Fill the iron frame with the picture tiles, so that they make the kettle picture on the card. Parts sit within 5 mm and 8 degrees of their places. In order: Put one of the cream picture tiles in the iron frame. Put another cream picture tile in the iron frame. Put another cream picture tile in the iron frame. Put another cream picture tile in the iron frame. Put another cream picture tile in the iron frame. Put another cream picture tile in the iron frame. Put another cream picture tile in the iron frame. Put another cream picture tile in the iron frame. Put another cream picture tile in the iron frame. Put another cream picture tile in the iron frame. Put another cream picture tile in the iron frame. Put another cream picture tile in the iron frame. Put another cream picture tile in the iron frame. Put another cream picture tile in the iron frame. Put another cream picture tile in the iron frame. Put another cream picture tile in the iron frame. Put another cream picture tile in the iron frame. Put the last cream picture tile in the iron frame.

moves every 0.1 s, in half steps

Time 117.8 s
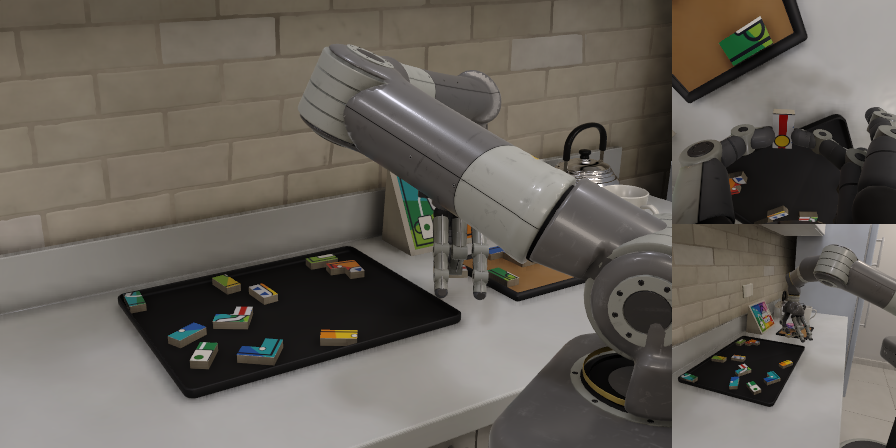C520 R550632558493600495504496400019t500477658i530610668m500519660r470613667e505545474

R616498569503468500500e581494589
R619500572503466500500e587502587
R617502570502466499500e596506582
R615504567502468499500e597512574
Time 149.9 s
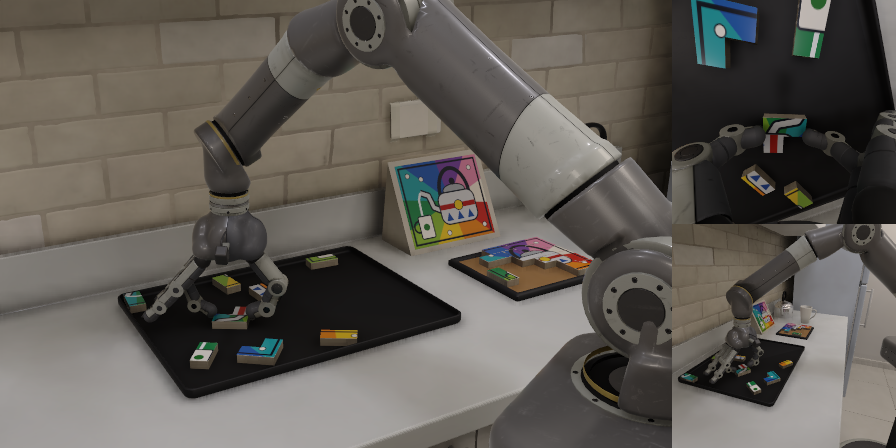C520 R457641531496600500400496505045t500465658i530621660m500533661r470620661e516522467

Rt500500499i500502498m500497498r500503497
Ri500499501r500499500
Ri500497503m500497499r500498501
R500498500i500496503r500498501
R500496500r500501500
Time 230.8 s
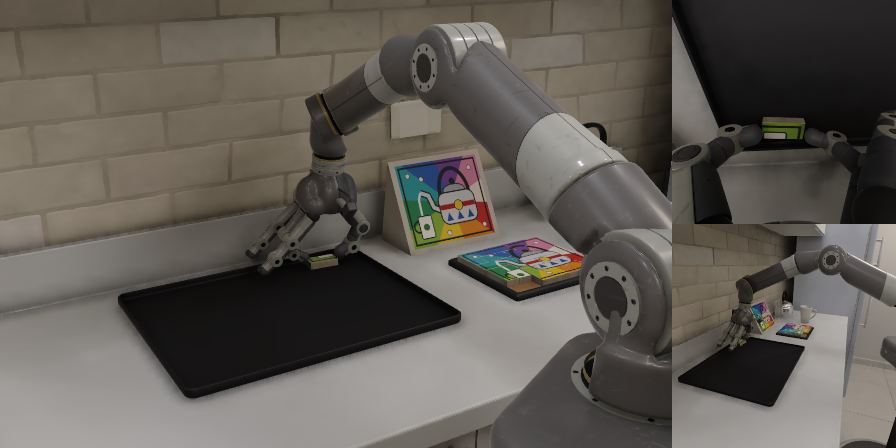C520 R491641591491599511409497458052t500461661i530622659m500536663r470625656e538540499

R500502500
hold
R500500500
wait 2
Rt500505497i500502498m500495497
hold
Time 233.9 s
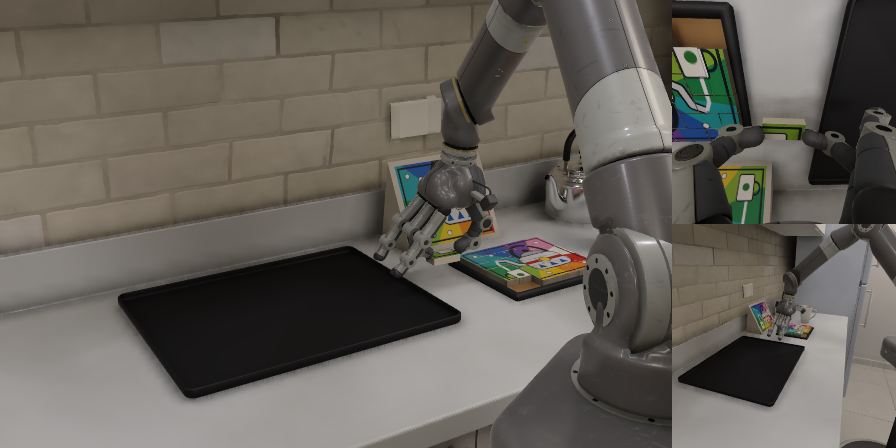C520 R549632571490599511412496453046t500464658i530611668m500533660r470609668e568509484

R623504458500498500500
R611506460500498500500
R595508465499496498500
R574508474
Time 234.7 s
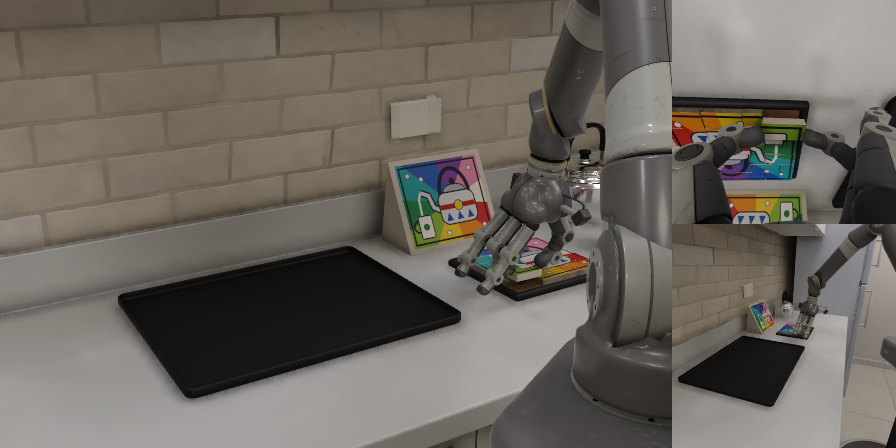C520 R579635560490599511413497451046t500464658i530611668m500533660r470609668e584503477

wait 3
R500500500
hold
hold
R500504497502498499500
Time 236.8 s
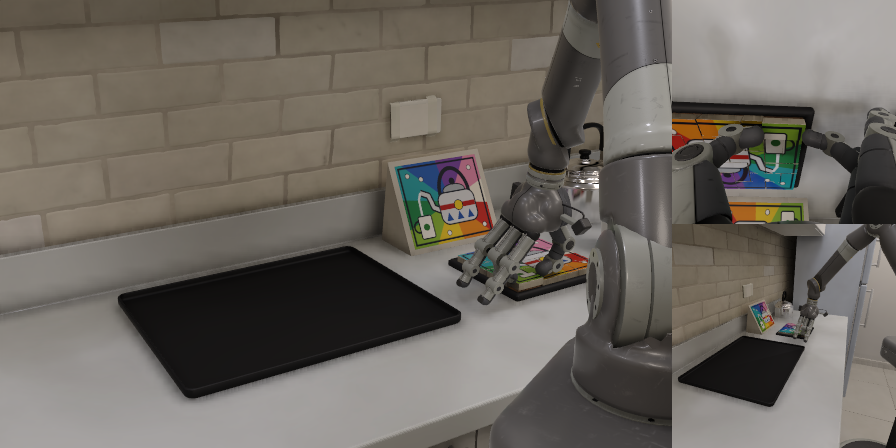C520 R580639560492599511413498451046t500464658i530613667m500533660r470609668e583505479

Rt500499502i500498502m500502501
Ri500498502
Rt500499501i500506496m500503502r500507495
Ri500508494m500502502r500509494
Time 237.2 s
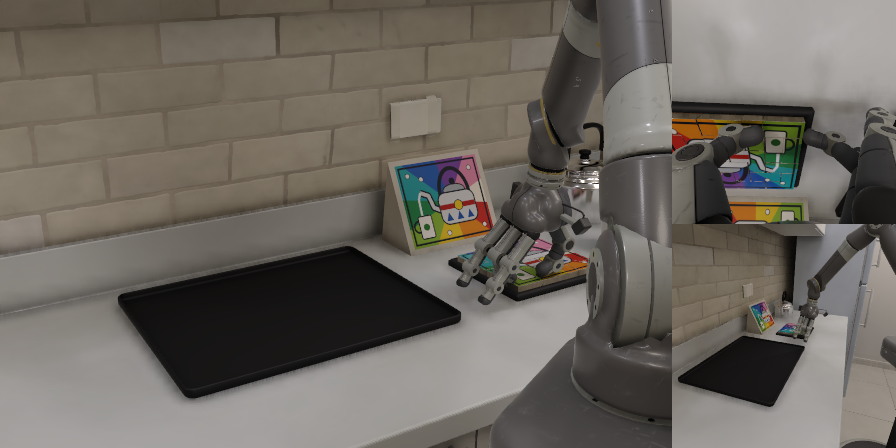C520 R580639560492599511413498451048t500463659i530612667m500535661r470610667e583504479

R500500500t500499500
R500498500
R500492500
R500482500t500499501i500502498r500502499
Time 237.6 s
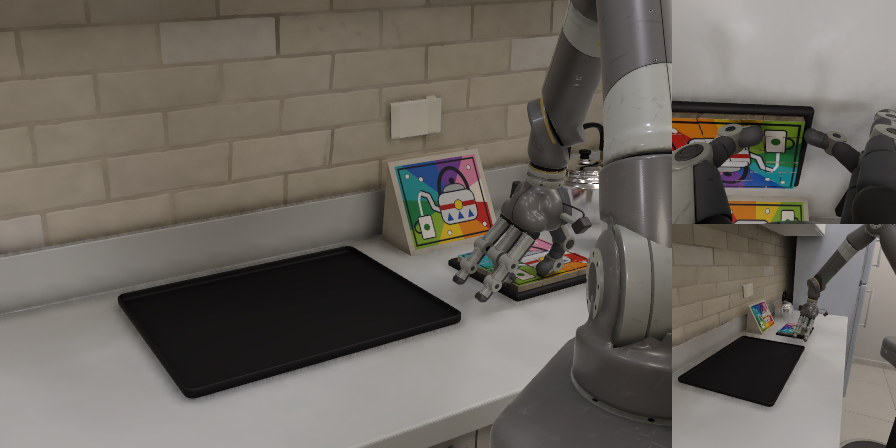C520 R580638561492599511413498451051t500462659i530619662m500536662r470618662e583504479

R500474500i500504497r500504497e492490486
R497462500i500505496r500504496e489486480
R490418500499500498500r500503497e486474463
R480378501495500497500i500503497r500504496
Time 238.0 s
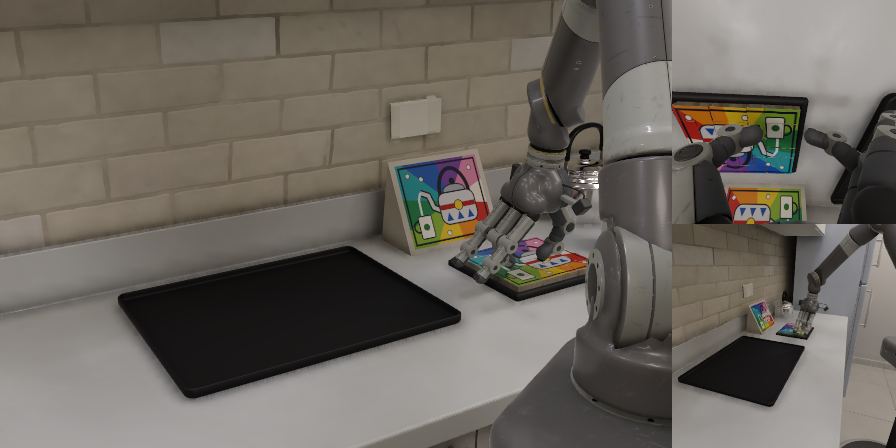C520 R579627561492599511413499451051t500462661i530622659m500536662r470620662e581500473

R463370499491500495500i500502498r500503497
R450388501489500493500i500503497
R448418506488500492500i500504496r500503497
R454444503488500492500r500503497
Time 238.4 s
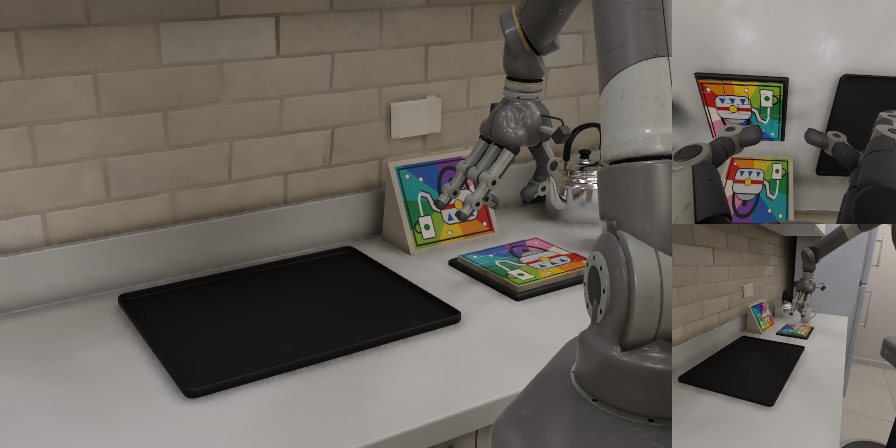C520 R571605561496600506413499451051t500461661i530621660m500536662r470618663e576496466

R468470502491500495500i500505496r500507494
R481488502495500497500i500503497r500507494
R492496499i500503497
R494500499i500501499
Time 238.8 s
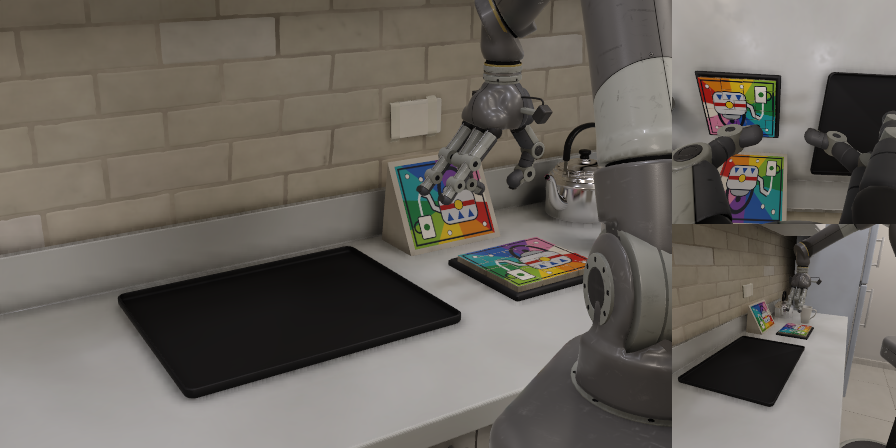C520 R565599561500600500413500451051t500461661i530624658m500536662r470623659e573497468

hold
hold
hold
hold
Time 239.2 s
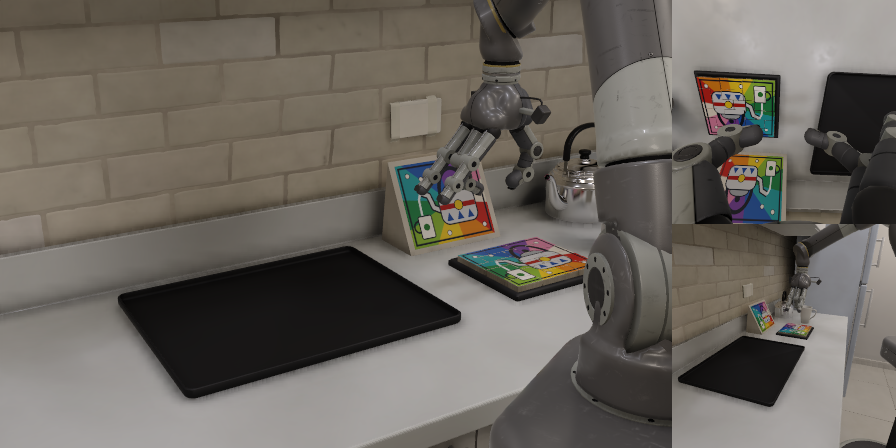C520 R565599561500600500413500451051t500461661i530625657m500536662r470625657e573497468

hold
hold
hold
hold
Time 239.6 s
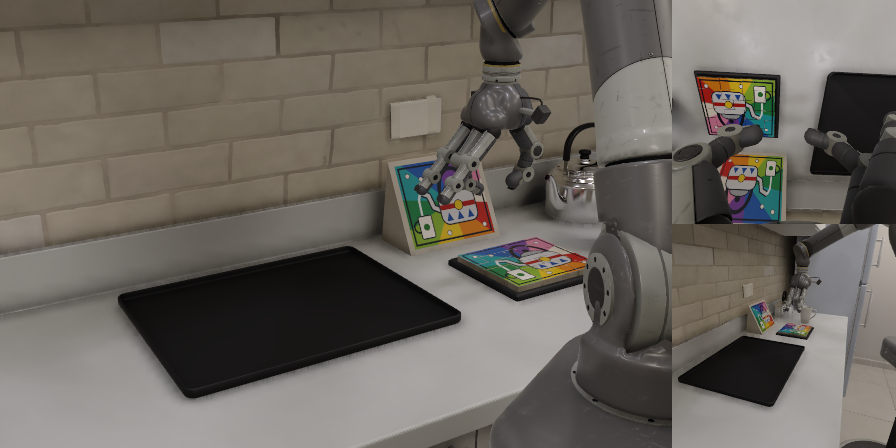C520 R565599561500600500413500451051t500461661i530625657m500536662r470625657e573497468

done
